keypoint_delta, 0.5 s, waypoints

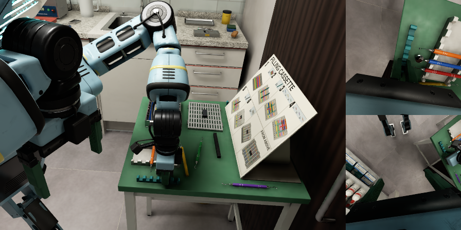R -158 335 327, 0 100 0, 48 0 88, 110. L 6 612 558, 0 100 0, 5 0 100, 11. Base. Camera 629, 3 56 83, 100 -5 0

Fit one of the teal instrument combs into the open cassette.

L500452522499500494500501515 B500500500
